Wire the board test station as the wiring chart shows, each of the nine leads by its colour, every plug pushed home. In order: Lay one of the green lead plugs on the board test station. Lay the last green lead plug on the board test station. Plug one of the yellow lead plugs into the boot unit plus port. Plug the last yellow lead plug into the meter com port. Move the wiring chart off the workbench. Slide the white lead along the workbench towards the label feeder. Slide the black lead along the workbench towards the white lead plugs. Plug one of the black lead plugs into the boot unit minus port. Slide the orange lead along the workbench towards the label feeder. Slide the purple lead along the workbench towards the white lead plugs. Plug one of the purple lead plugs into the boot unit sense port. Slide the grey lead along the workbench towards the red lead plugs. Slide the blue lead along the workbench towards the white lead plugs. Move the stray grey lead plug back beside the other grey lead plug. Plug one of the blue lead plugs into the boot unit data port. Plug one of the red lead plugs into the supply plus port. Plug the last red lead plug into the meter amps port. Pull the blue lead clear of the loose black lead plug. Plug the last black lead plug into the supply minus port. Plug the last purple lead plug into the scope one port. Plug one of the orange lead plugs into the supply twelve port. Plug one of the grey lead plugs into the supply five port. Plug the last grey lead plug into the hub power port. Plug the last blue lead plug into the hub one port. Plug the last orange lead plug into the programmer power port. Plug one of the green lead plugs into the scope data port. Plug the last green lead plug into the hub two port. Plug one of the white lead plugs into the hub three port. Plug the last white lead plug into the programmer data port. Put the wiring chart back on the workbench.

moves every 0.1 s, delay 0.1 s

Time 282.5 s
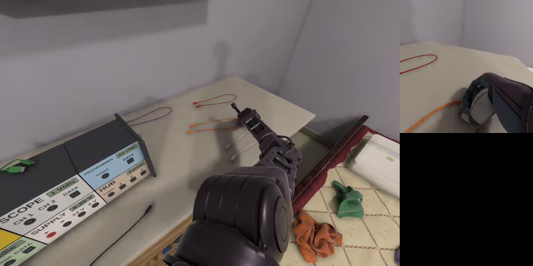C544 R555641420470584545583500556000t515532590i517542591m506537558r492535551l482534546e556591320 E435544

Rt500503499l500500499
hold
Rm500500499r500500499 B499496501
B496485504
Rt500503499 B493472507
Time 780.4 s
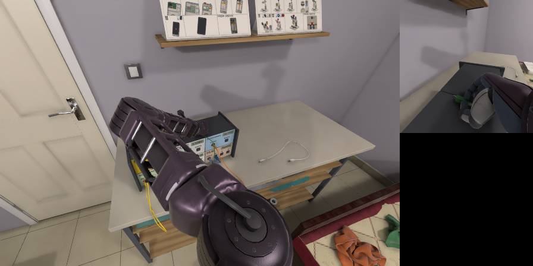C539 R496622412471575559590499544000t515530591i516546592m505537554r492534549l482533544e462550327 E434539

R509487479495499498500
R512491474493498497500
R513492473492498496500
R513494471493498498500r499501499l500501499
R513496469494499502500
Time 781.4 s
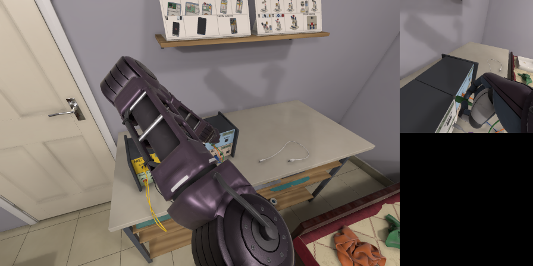C539 R507617387464582545588515545000t514530591i516546592m505538553r491535547l482535543e467531327 E434539

R500504491493502514500
R499504491492502514500
R499504491492502514500
R499504491493501514500
R499504490493502515500
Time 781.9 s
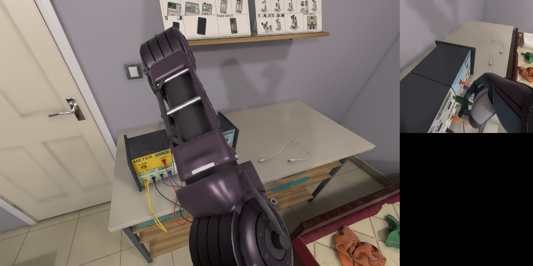C539 R506619382444575536582543538000t514530591i516546592m505538553r491535547l482535543e490519333 E434539

R499505491493502515500
R499507493493502514500
R499509495493501514500
R498510496492502514500
R498510495492502515500e556512502
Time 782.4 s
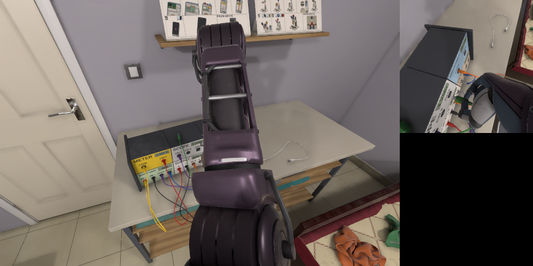C539 R505622379430565530571564530000t514530591i516546592m505538553r491535547l482535543e510517336 E434539

R498509495493502514500e553516500
R497509495494502514500e542518500
R497510496494502514500e526518502
R497511496493502515500e513519504
R497512497492502516500e505521507
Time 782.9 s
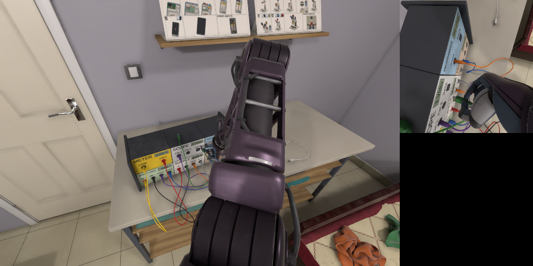C539 R503627377417549526554582519000t514530591i516546592m505538553r491535547l482535543e531524336 E434539

R498513497491502517500e499523509
R499514497490502518500e496526510
R498514497490502518500e498529509
R498514498491502517500e500531508
R499513500492502516500e505530505
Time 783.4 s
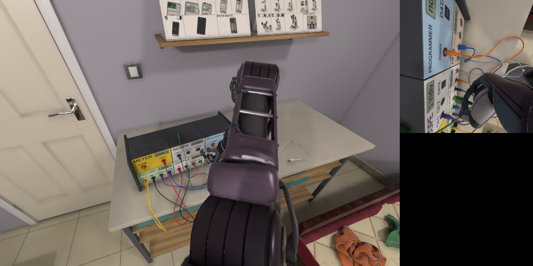C539 R502633376406526523527596503000t514530591i516546592m505538553r491535547l482535543e532535340 E434539

R500512502494502513500e508529503
R500510505495502511500e510527501
R500510506495502510500
R498509507496501508500
R496507509
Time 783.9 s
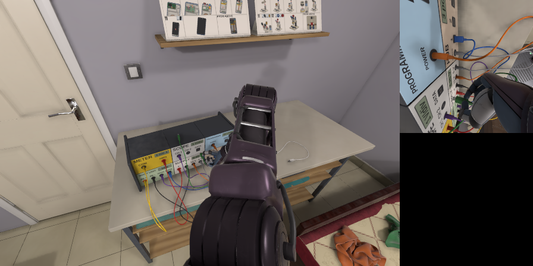C539 R502639379403507524505599491000t514530591i516546592m505538553r491535547l482535543e536551341 E434539

R496504509
R497502505500501500500
hold
hold
hold
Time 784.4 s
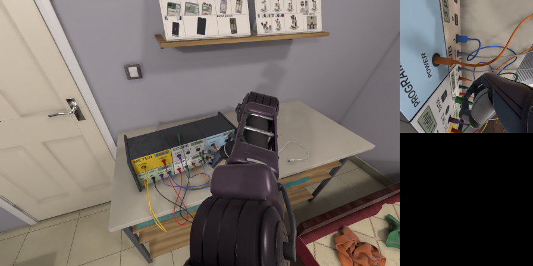C539 R501640382403506524504599490000t514530591i516546592m505538553r491535547l482535543e537554341 E434539

hold
R498499502500495499500
R498499506499491499500
R498499509498489499500
R498500509498490498500
R499500505499493499500
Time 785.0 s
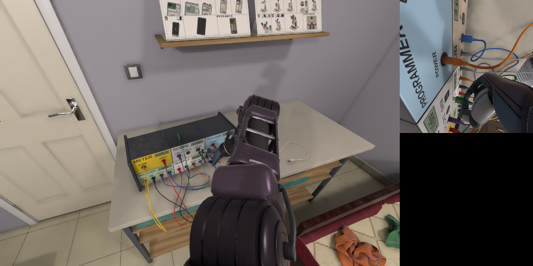C539 R500640384401508515506599490000t514530591i516546592m505538553r491535547l482535543e539557340 E434539

hold
R499498499
hold
hold
hold
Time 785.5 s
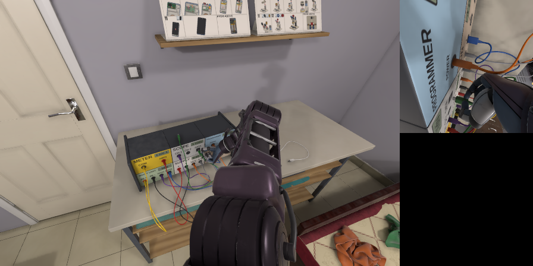C539 R500640385401509508508599489000t514530591i516546592m505538553r491535547l482535543e540560340 E434539

R499500500
hold
R498500501
R498499501
R498499501
R498499501
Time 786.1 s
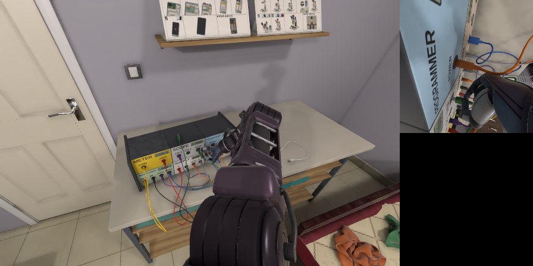C539 R500640386401508508508599489000t514530591i516546592m505538553r491535547l482535543e540561340 E434539

R498499501
R498499501
hold
hold
R496498504496501498500
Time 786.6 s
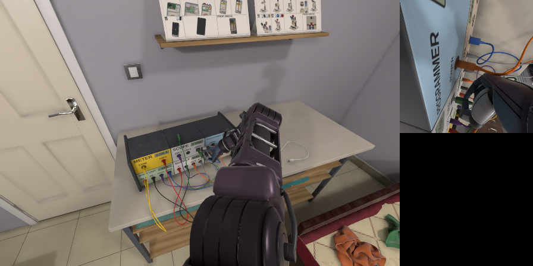C539 R499640387401509508508599489000t513530591i516546592m505538553r491535547l482535543e540562340 E434539

R495497507492502496500
R494497508
R493498508
hold
R494498505
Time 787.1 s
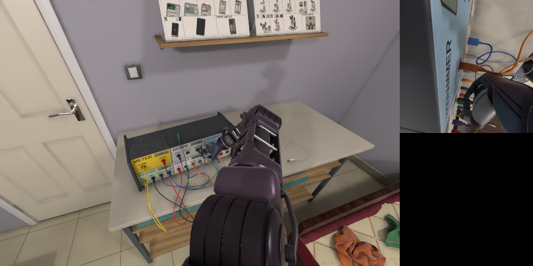C539 R499640389401513509511598482000t510531590i516547593m505538553r491535547l482535543e540564340 E434539

hold
hold
R495499501500500500500
hold
hold
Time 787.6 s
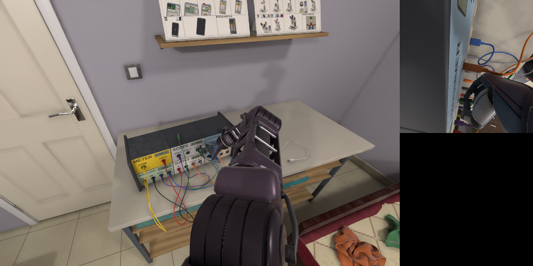C539 R498640390401513509511598482000t510531590i516547593m505538553r491535547l482535543e540564340 E434539

R496498499t507517490i504483487r500501501
R497498497t505509495i502491493m500499504r500499502l500500501
Rt504499500i500502498m500500505r500499505l500499504
R498499497t503495501i499506499m500498507r500498507l501498504
R499499496502500501500t503494501i497507500m500500506r500499507l500499503
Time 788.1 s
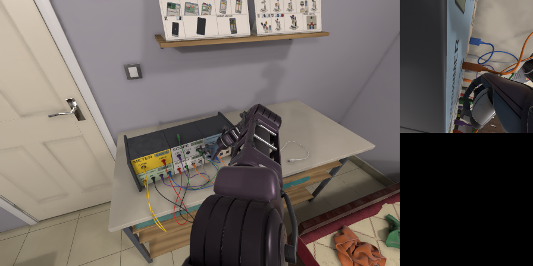C539 R498640389401513509511598482000t513531589i517548591m505537557r491534550l482534545e540562340 E434539

R501500494503500502500t502494501
R502500492504500503500t501498500i499502500l500500501
R502501492504500503500i500499500l500500501
R502501492504500503500i500499500l500500501
R502500493504500503500l500500501
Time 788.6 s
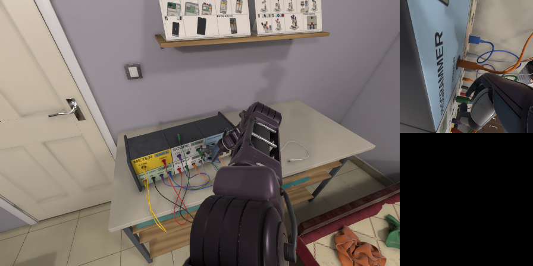C539 R499640387401509510508599486007t515525590i515554592m505537562r491534556l482534548e540561340 E434539

hold
R501500496l501500501
Rl501500501
hold
hold
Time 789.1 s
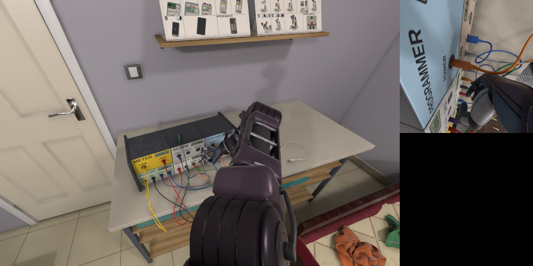C539 R500640385401506510505599490007t515526590i515553592m505537562r491534556l482534549e540561340 E434539

Rl500499501
hold
R499499499
hold
hold
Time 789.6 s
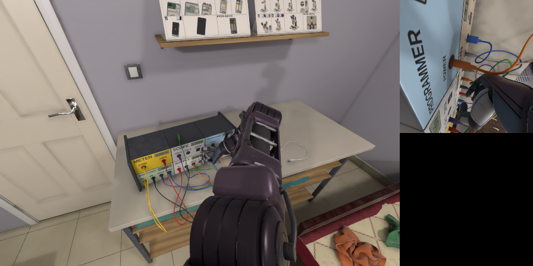C539 R500641385401506510505599490007t515526590i515553592m505537562r491534556l482533550e540561340 E434539

R499499499
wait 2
Rt500504500i501495500
hold
Ri501495500
Rt499502500i500495500
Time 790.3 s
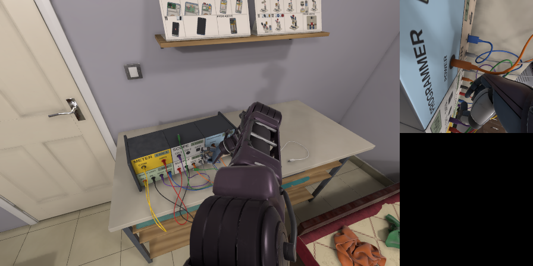C539 R500640385401506510505599490002t515529590i516549592m505537562r491534556l482533550e540561340 E434539

Rt499502500i500495500
Rt500503500i501495499
Rt500503500
Rt500504500
Rt500504500i500499500
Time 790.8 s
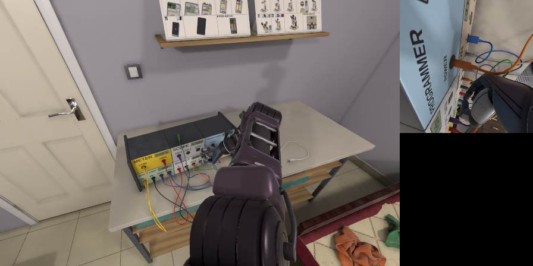C539 R500640385401506510505599490000t514532590i516543591m505537562r491534556l482533550e540561340 E434539

Rt500504500
Rt501502499i500497499m500500499r500500499l500500499
Rt501502498m500500498r500500497l500500498
Ri501496498m500500497l501500498
Rm500500497l501500498
Ri500497498r500500498l501501498
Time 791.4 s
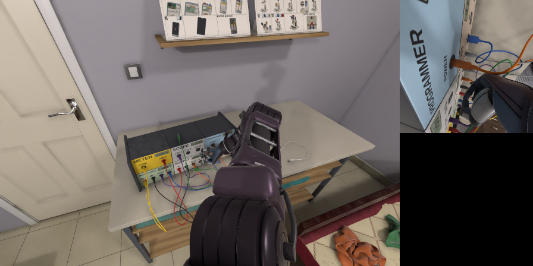C539 R500640385401506510505599490000t515534590i517542592m505537560r491534554l482533548e540561340 E434539

Rm500500498
Rr500501498l500501499
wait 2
R498498498
hold
R498498498t500502499
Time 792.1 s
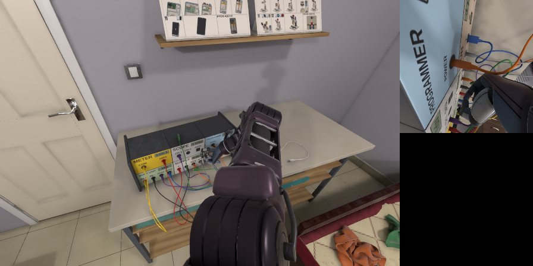C539 R500640385401506510505599490000t515533590i516542591m506537557r492534551l482534546e540561340 E434539

R498499498i500498499
R498499498
Ri501499499
hold
hold
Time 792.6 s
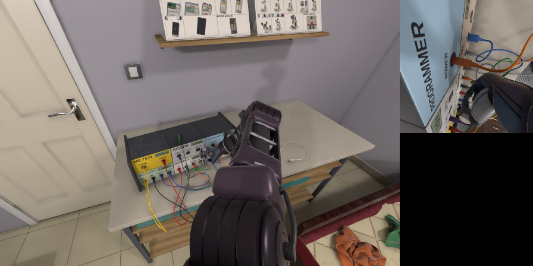C539 R499640385401506510505599490000t514533590i516542591m506537557r492534551l482534546e540560340 E434539

R504494486t500500499i500500499
R510488474t500495500i499505500m500500502r500500502l500500501
R514485467t500490502i498512501m500500504r500500503l500499503
R513486469t500489501i498514501m500500505l500499503e492477502
R508490479
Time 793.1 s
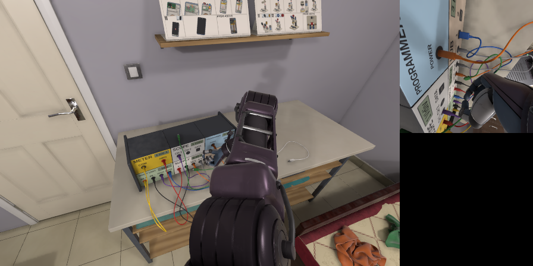C539 R503636376401506511505599490004t514527591i516550592m505537560r492534553l482533548e535549342 E434539

R503495491t500496499r500500501l500500501
Rt500499500i499500500
hold
Rr500500501
B502503497
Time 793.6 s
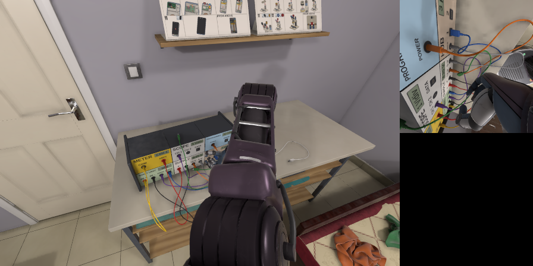C539 R505634372401506510505599490013t514522591i514557592m505537563r492534555l482533550e535547341 E434539

B509510488
B519520476
B529530464
B536537455
B541542449
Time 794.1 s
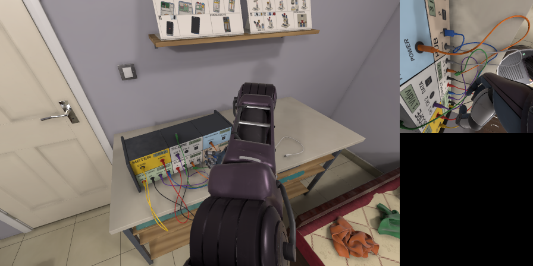C539 R504634372401506510505599490012t514522591i514557592m505537563r492534555l482533550e533547341 E434539

B543544446
B542543446
B538539451
B532533459
B524525470
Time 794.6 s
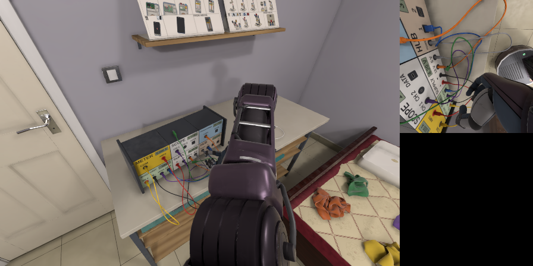C539 R505634373401506510505599490012t514522591i514557592m505537563r492534555l482533550e536547342 E434539

B514515482
hold
hold
hold
hold
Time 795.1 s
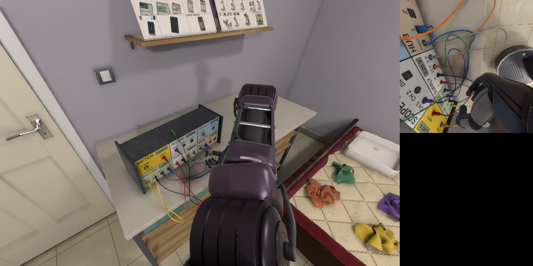C539 R505634373401506510505599490012t514522591i514557592m505537563r492534555l482533550e535548341 E434539

hold
hold
hold
hold
hold
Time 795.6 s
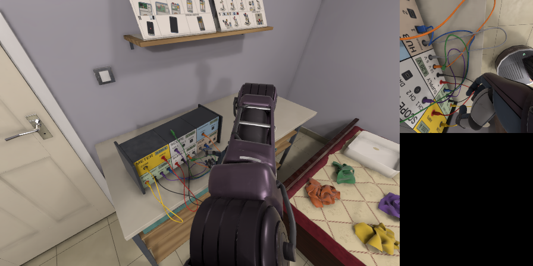C539 R505634372401506510505599490012t514522591i514557592m505537563r492534555l482533550e535547342 E434539

R501498500500500499500
R505496503501501497500
R510493507502502494500
R514490510504504492500e487487502
R517486513505504490500e480485503
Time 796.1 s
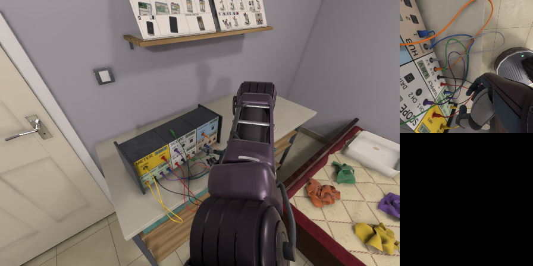C539 R507633374401510512508599491012t514522591i514557592m505537563r492534555l482533550e534545342 E434539

R519483517506504487500e475483503
R518479521508504485500e468483503
R516476523509504483500e460485503
R512474524511503481500e452488502
R506473526513502480500e445494500
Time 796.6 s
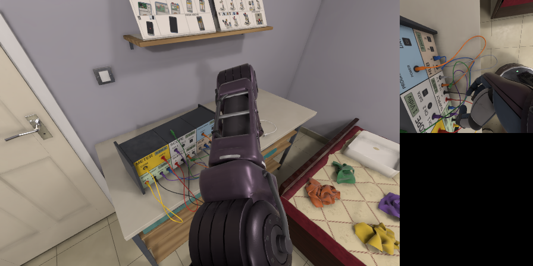C539 R517624384408532521533594502012t514522591i514557592m505537563r492534555l482533550e515536343 E434539

R498472527515499479500e438502497
R487473527517496479500e433512493
R474476525519491479500e431522489
R461481521520487480500e429534483
R451489515519483481500e433544477
